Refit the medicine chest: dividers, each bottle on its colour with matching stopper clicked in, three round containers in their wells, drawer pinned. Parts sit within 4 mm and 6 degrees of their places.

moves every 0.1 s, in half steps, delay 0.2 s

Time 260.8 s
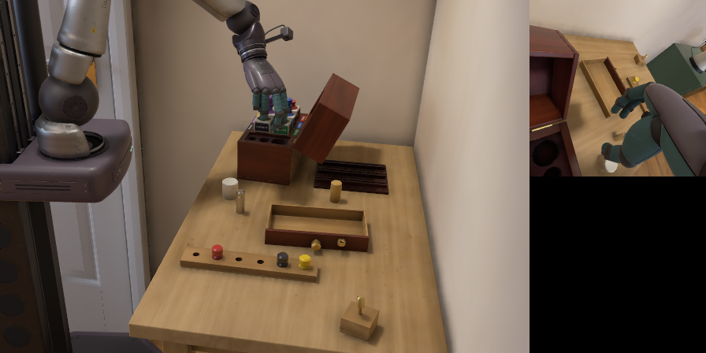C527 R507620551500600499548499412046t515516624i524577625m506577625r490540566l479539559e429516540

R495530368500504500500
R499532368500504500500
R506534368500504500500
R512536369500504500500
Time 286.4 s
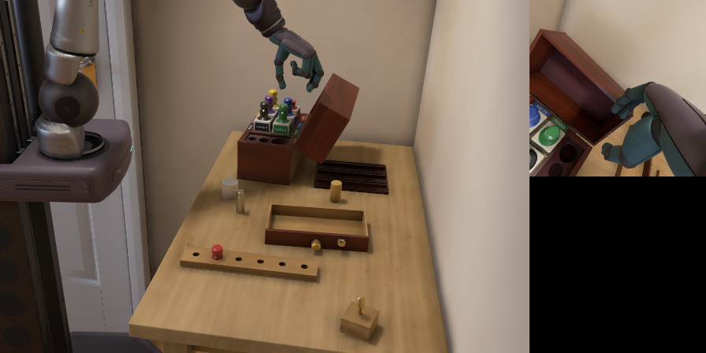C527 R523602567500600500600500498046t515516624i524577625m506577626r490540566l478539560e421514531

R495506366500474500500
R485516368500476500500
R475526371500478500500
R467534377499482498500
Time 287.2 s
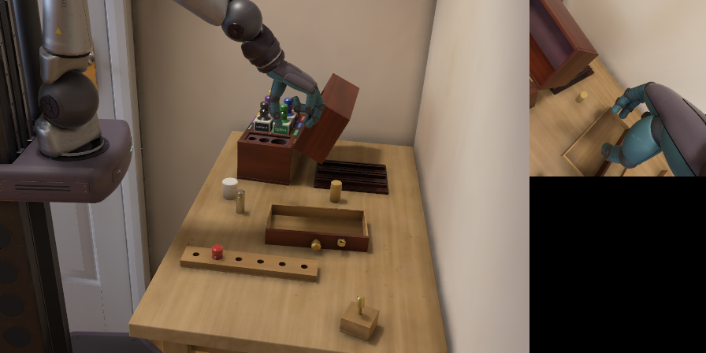C527 R516609523500600500597500523046t515516624i524577625m506577626r490540566l478539560e415513522

R430568409500492500500
R426570414500494500500
R426572414499494498500e505508452
R426574417
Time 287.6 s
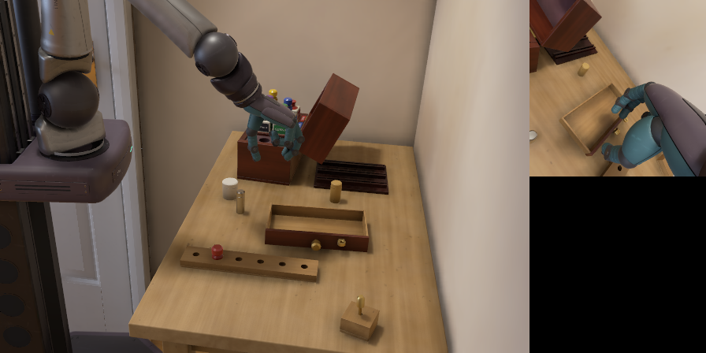C527 R505621507500600501596500527046t515516624i524577625m506577626r490540566l478539560e415513518

R426574417500494500500
R428576420498494501500
R429580422498494501500
R438578433
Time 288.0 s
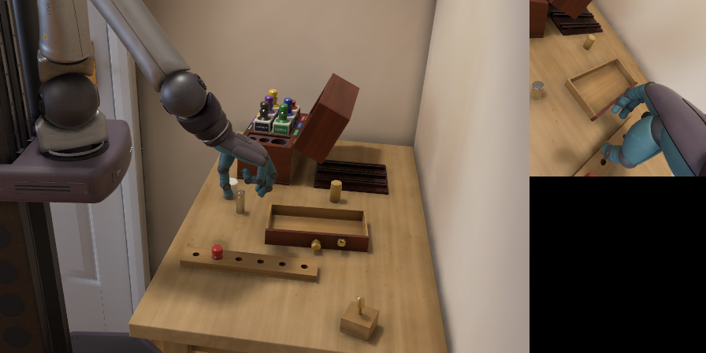C527 R492634492500600501595499530046t515516624i524577625m506577626r490540566l478539560e417516507

R452570447
R470552467500498500500
R483528485
hold
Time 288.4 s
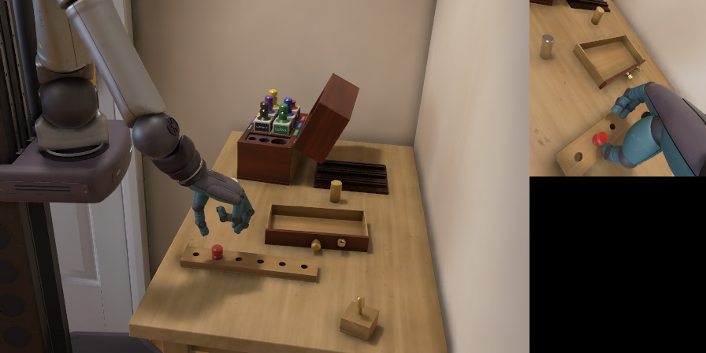C527 R483648482500600501595500532046t515516624i524577625m506577626r490540566l478539560e418521493

R498502501
hold
hold
hold
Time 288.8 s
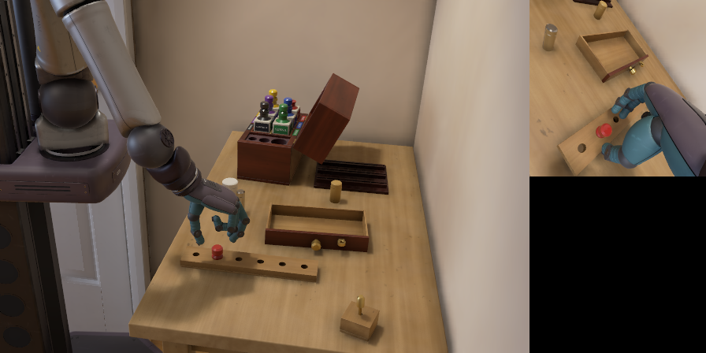C527 R483648481500600500595500532046t515516624i524577625m506577626r490540566l478539560e418522491

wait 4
R501514502t500506500i500495500m500495500
R501530502
R501540502i500495500m500495500
R498538501t500504500i500495500m500494500
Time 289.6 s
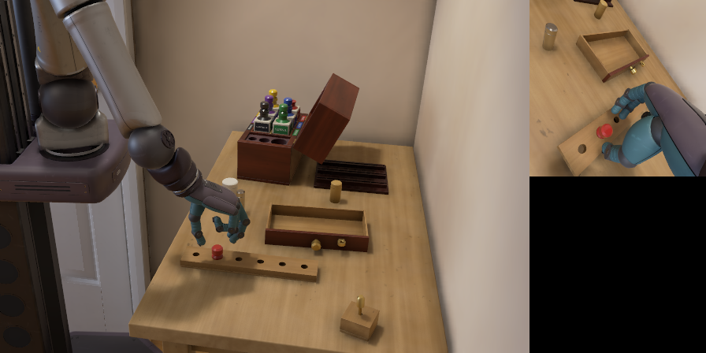C527 R483650482500600500595500532038t515520624i524574625m506573626r490540566l478539560e419523489

R498526501t500503500i500495500m500495500
Rt500503500i500495500m500494500
Rt500503500i500495500m500494500
Rt500504500i500495500m500494500
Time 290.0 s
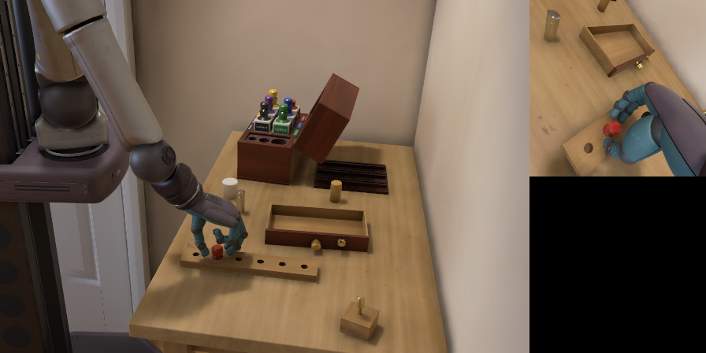C527 R483656482500600500595500532027t515524624i524567625m506566626r490540566l478539560e419526483

Rt500504500i500495500m500494500
Rt500504500i500495500m500494500
Rt500504500i500495500m500494500
Rt500499500i500495500m500499499
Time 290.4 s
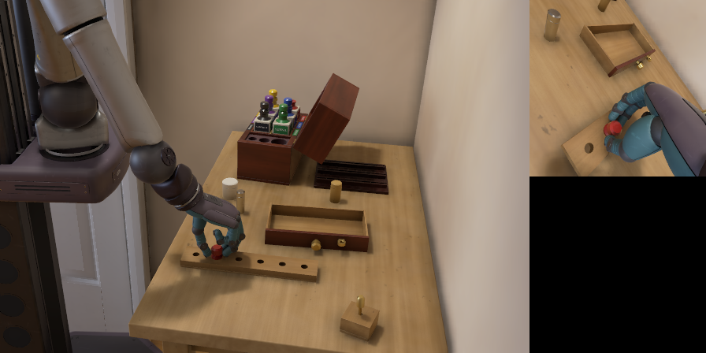C527 R483656482500600500595500532018t515528624i524562625m506560626r490540566l478539560e419526483

Rt500501500i500499500m500498499
Rt500508498i499498499m500496498r500500499l500500499
Rt501514496i499497498m499493497r500500497l501500497
R498498501t501512497m499494498
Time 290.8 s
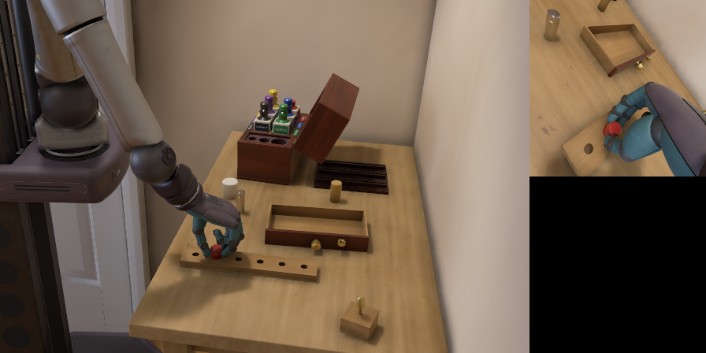C527 R483656482500600500595500532017t515528625i524560626m507559626r490540566l478539559e419526483

R498488501i499495499m500493498r500500497l501501497
R498476501r500500497l501501497
R498470501m500493497r500500497
R498470501i499495498r500500497l500500498
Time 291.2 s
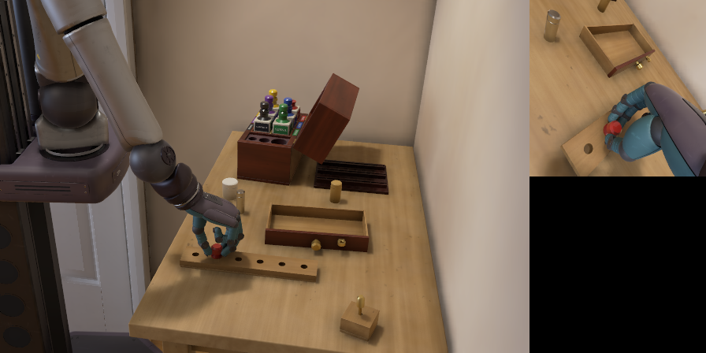C527 R483654482500600500595500532015t515529624i524560626m507559626r490540562l479540556e419525484

R498478501r500500497l500500498
hold
hold
Rr500501498l500501499
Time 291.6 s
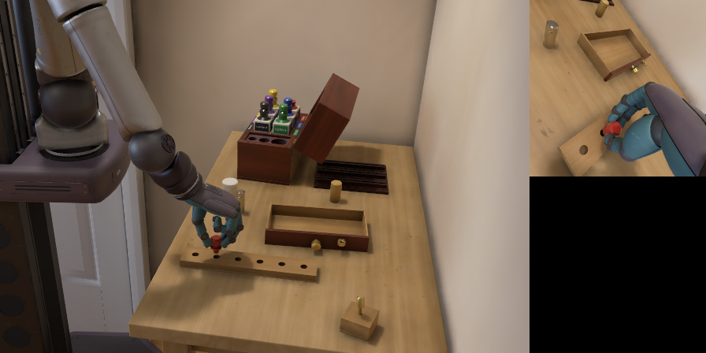C527 R483650482500600500595500532015t515529624i524559625m506558626r490540559l479540553e418523489

hold
R500500500
R505488504r499501499l500501499
R513468513
R525444529
R541426550t500511498r500502499
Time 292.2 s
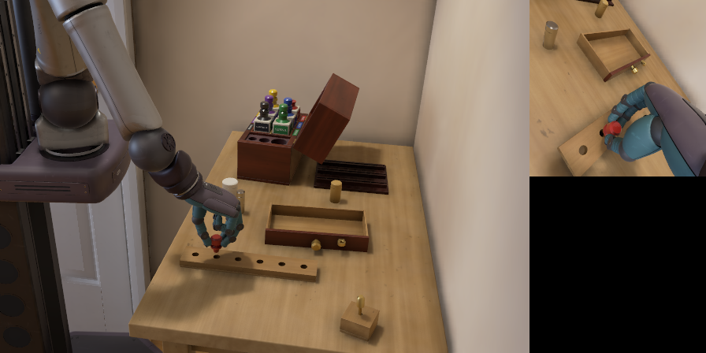C527 R483649482500600500595500532015t515529624i524559625m506558626r490541557l478541551e418522491

R555418564
R565416572499500498500
R567418576
R570420576499502498500
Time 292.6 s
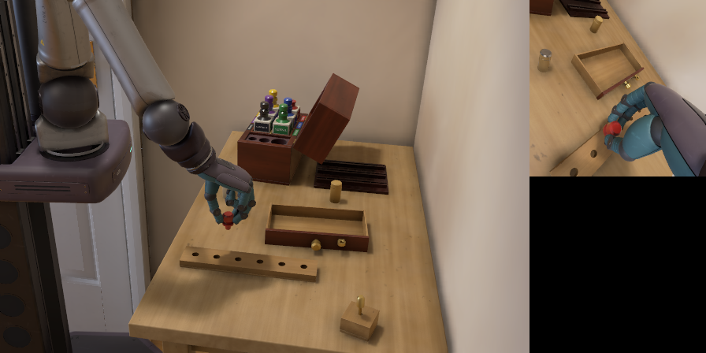C527 R491637490500600500595500532015t515529625i524559625m506558626r490543556l478542551e417516506

R569422579
R571422578
R570424581
R567428583
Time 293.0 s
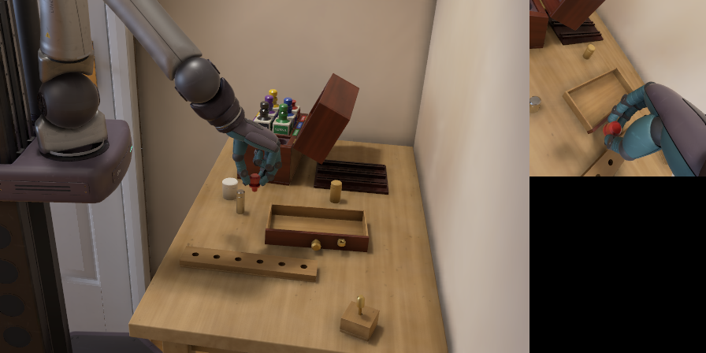C527 R504623504501600499595500532015t515529625i524559625m506558626r490543556l478542551e416514516

R566432589
R562436593502502499500
R557442601
R550448608501502497500
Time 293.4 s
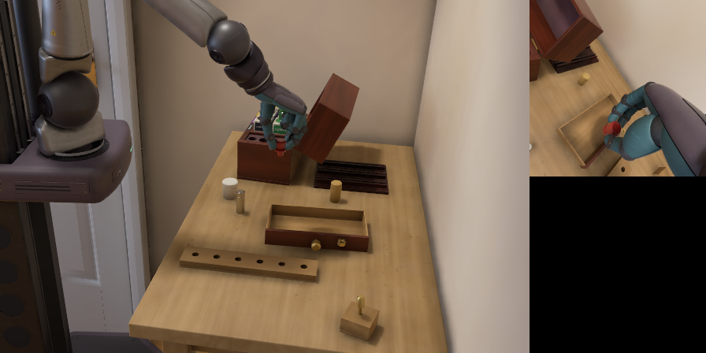C527 R516611519501600499595500532015t515529625i524559625m506558626r490543556l478542551e416513520

R544456614499502498500
R536466620
R528476622
R518484626502502499500
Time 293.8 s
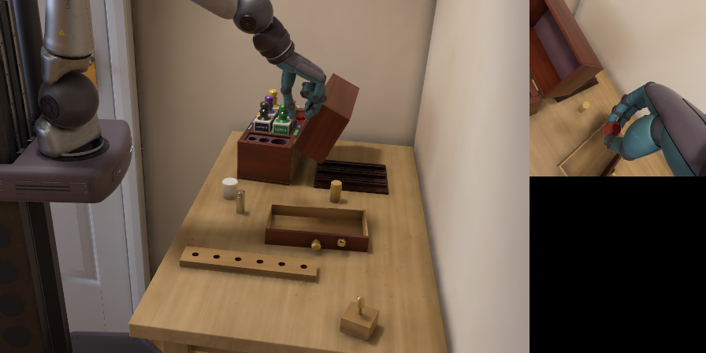C527 R525602538501600499595499531015t515529625i524559625m506558626r490543556l478542551e420514523

R510494628501502497500
R502504629
R494512629501502497500t499511497i500496499m500495498
R486518627
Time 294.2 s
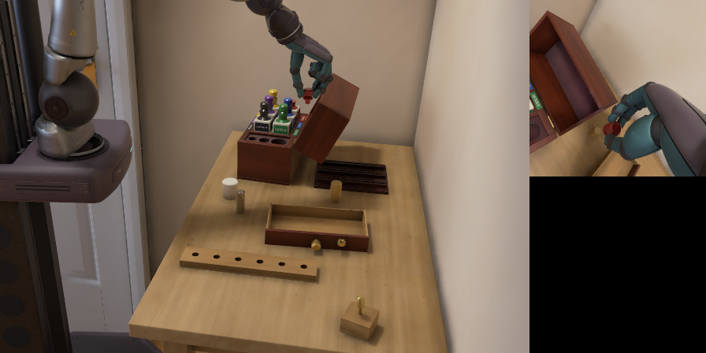C527 R529600560501600499595499530015t515529625i524559625m506558626r490543556l478542551e425514527

R482522625
R479526624
R478532623
R480534622502502499500
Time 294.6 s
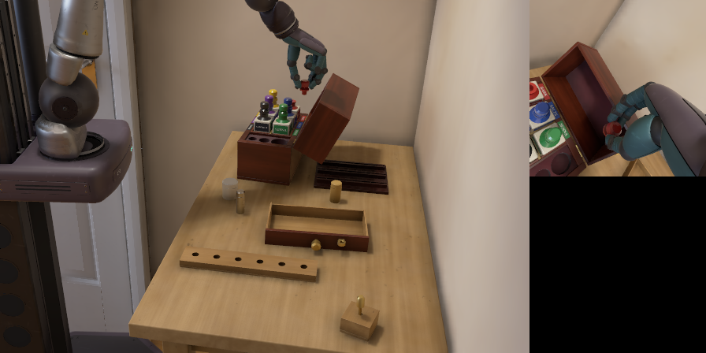C527 R526604585502600499595498530015t514529625i524559625m507559626r490543556l478542551e430516535

R481538619t501511497m499493497
R482544613
R484548591
R488550560499500498500
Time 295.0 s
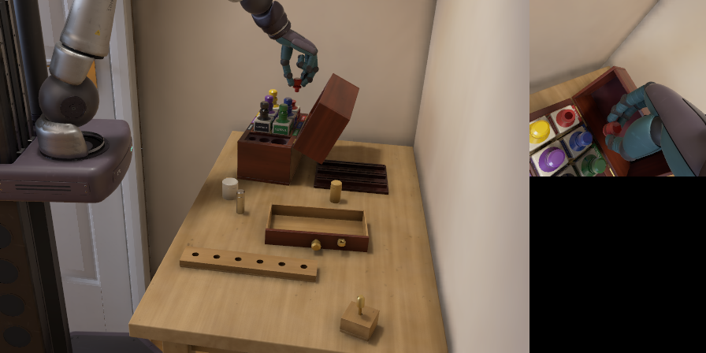C527 R524610604502600499596498529015t514529625i524559625m507559626r490543556l478542551e436520546

R493538530
R495522510
hold
hold
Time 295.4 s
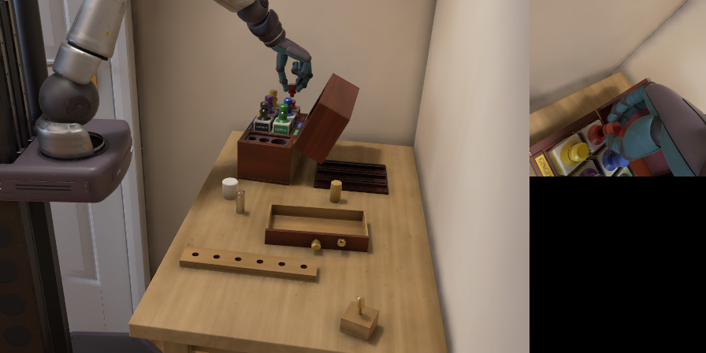C527 R522618615503600498596498529015t514529624i524559625m506559626r490543556l478542551e439523553

hold
Rt502511497
hold
hold
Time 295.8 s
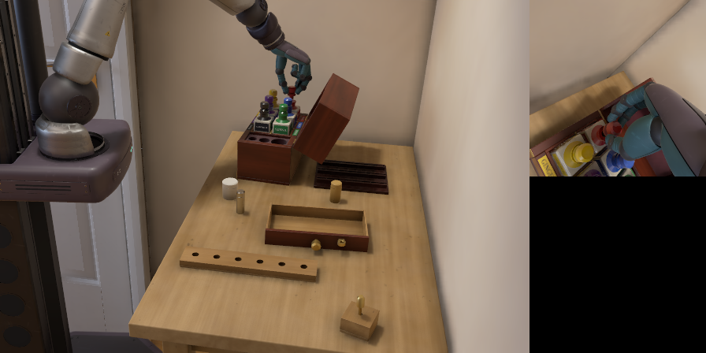C527 R522619615503600499596498529014t515529624i524559625m506559626r490543556l478542551e439523553

R498498497
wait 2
R497498495
R497502492501500502500
R499506491
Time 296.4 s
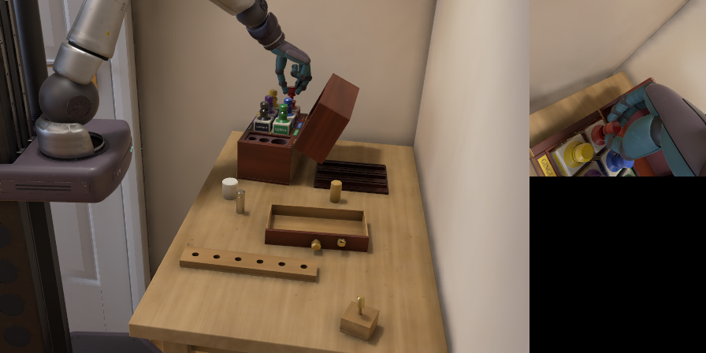C527 R522619615503600499596498529014t515529624i524559625m506559626r490543556l478542551e438523553

R498508494
R498510497503500501500
R499510498
R499510498
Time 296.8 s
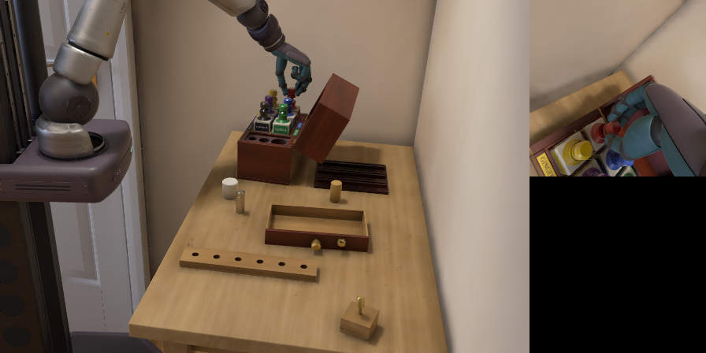C527 R522620614502600499596499529014t515529624i524559625m506559626r490543556l478542551e439523553

R498510497
R496508498
hold
hold
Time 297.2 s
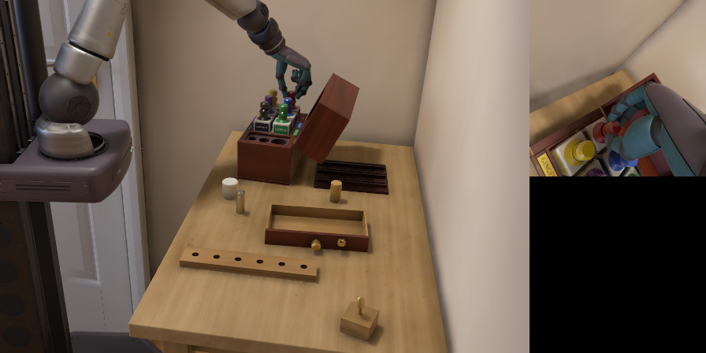C527 R522622614502600500596498529014t515530624i524559625m506559626r490543556l478542551e440523553

hold
Rt500505499i499497499m500497499
Rt500499500i500499500m500499500
Rt500498500i500502500m500502500
Rt500496500i500504500m500504500
Rt500495500i500508500m500510500r500499502l500499501
Rt500497500i499508500m500509499r500497503l501497503
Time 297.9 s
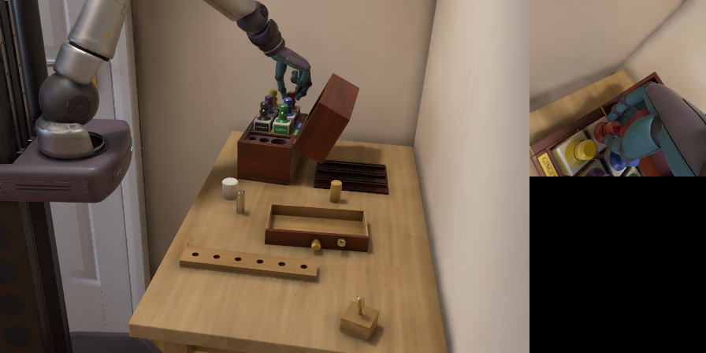C527 R522623614502600500596498529019t515527625i524562626m506561626r490543556l478542551e440523553

Rt500501500i499504500m500505499r500498506l501498505
Rm500500499r500499504
Ri500499500l500500503
Rr500500502
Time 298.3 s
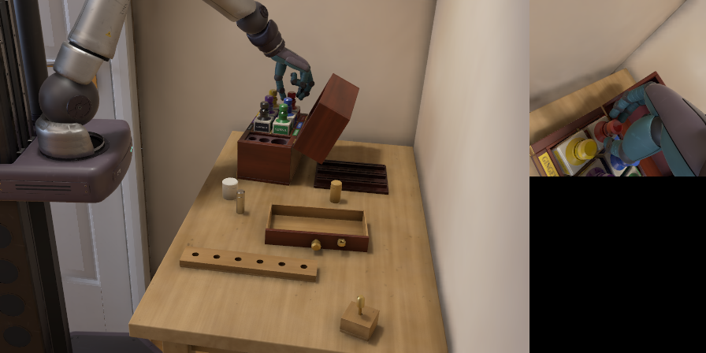C527 R522623614502600500596498529028t515526625i524568626m506569625r490541561l479539556e440523554

Rr500500502l500500502
Rr500500502
Rr500500502l500500502
Rr500500502
R499496498r500500502
R499482498l501500501
R499468498
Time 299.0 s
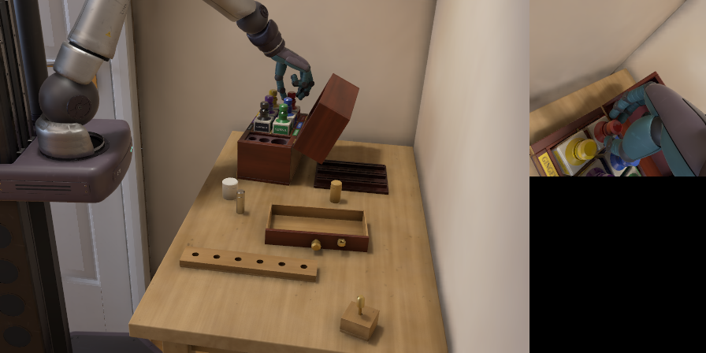C527 R522623614502600500596498529026t515526625i524568626m506568625r490541565l478539559e440523553

R497458499
R496458498
R498468497
hold
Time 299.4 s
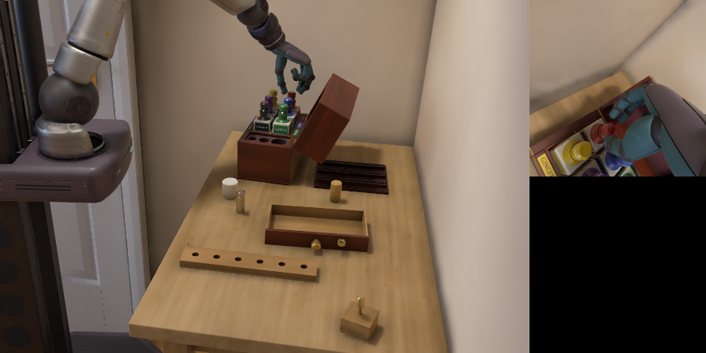C527 R522617614502600500596498529026t515526625i524568626m506568625r490541566l479539560e438522551

hold
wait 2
Rt504502500i500504500
Rt527515497i502523500m500514504r500499507l500500501
Rt547534485i503548492m500542503r498507532l500500514
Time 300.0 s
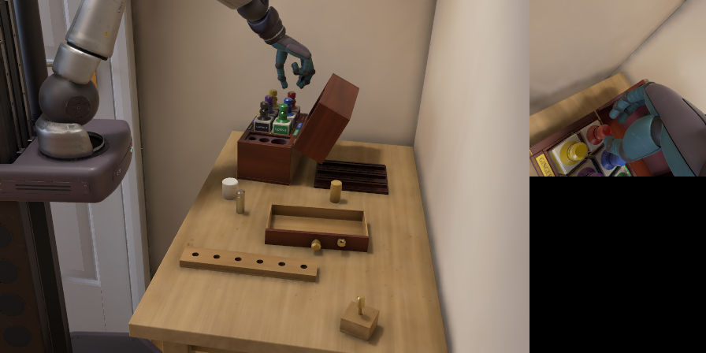C527 R522615614502600500596498529026t516527625i524568626m506568625r490541566l479539560e438522550

Rt546551469i503562478m499570487r494547553l492521540
Rt521558457i501548476m498566476r491592533l483564537
Rt495547462m498539479r493590503l479578513
R499498498t491526478i499509492m499517487r499560478l487558490
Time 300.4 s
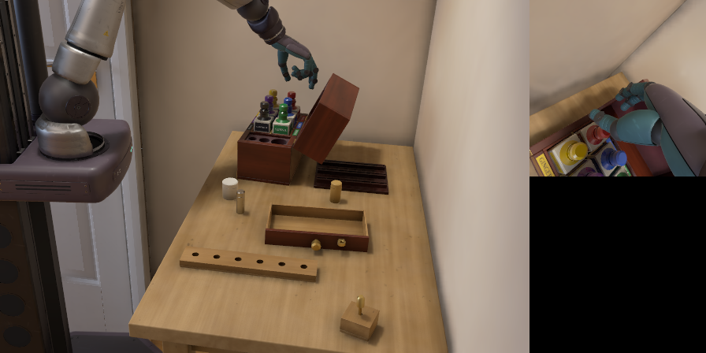C527 R522615614502600500596498529043t568566605i527624614m506624624r485563613l477546590e438522550

Rt494508494i498500501m500509492r501522484l497518491
Rt499492506i493478517m499488506r501498501l500503497
Rt493478513i490445527m499437511r502458517l502484508
Rt481465512i493422520m500406481r505415499l511444505
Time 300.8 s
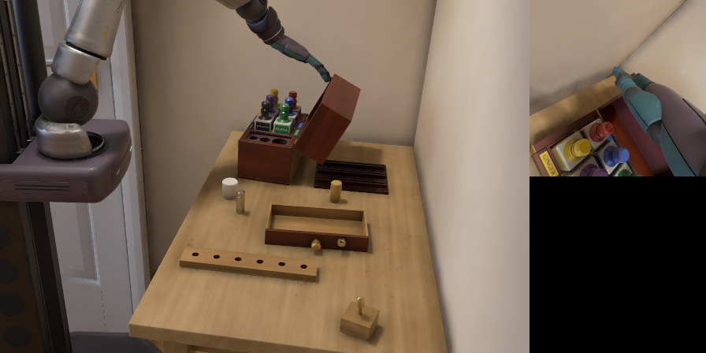C527 R522615614502600500596498529025t562600576i525639603m505643612r483638604l460614593e437522550

Rt469458501i498431506m502423455r506413463l517427478
Rt471465493i501460497r505447447l514445462
Rt480477492r502485462l509479463
Rt490490497m501498493l504497486
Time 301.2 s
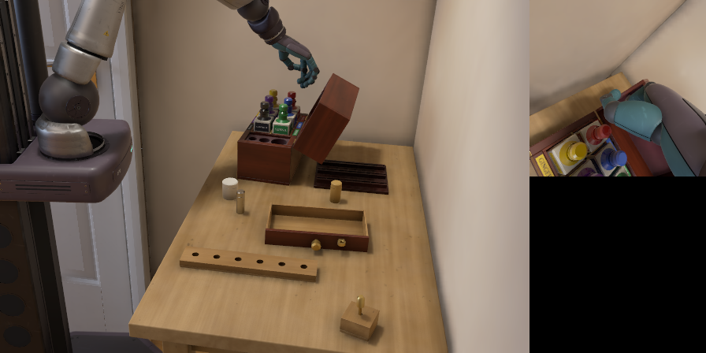C527 R523615614502600500596498529000t537562587i517557627m505546589r489545591l471546588e438522550

Rt496498499i500497499m500500495l501500494
R496496498500504496500t498498499r500500499l500501497
R496492498499508491500m500500498
R493492497502514485500
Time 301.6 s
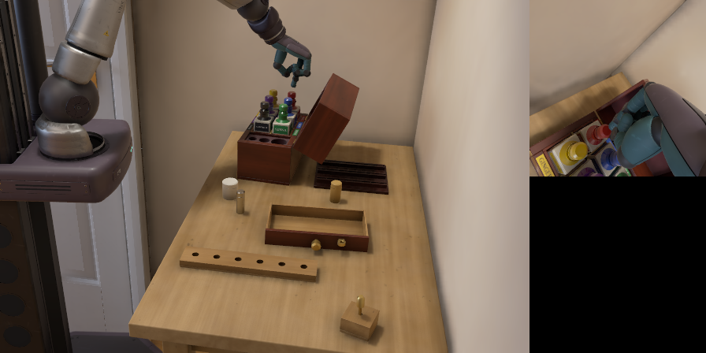C527 R522615614502600500596498529000t522546582i517549625m506544575r490540567l478538562e437521551

R492496495504518476500e462494529
R491500496505522471500
R491504496507524470500
R492508498508522471500
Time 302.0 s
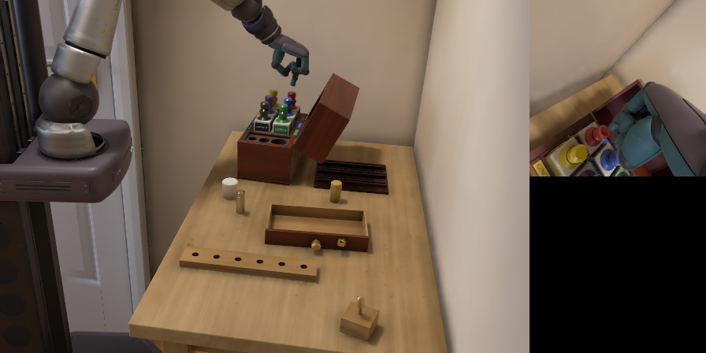C527 R522614613512599500597488520000t521544581i517548625m506543574r490540566l478539560e431521555

R493516497508516479500
R495518496505510485500
hold
hold
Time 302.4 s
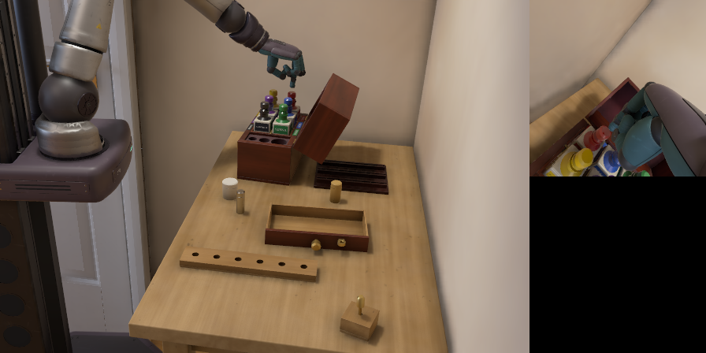C527 R522617613528596502596472508000t521544581i517548625m506543574r490540566l478539560e425522563

hold
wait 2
R497500499
R497502499
R497506499
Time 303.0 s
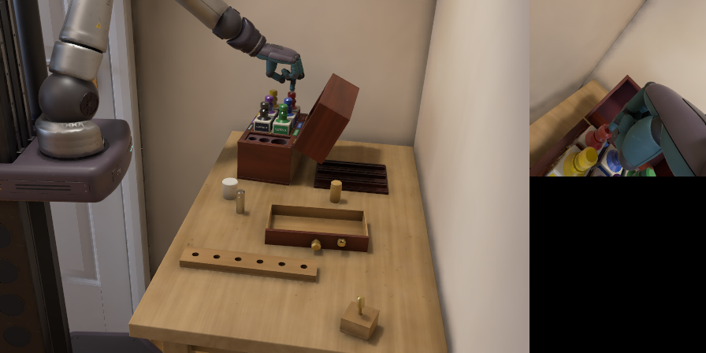C527 R522617613529596502595471507000t521544581i517548625m506543574r490540566l478539560e425522564

R497508499
R499512498
R498514497
R498518497
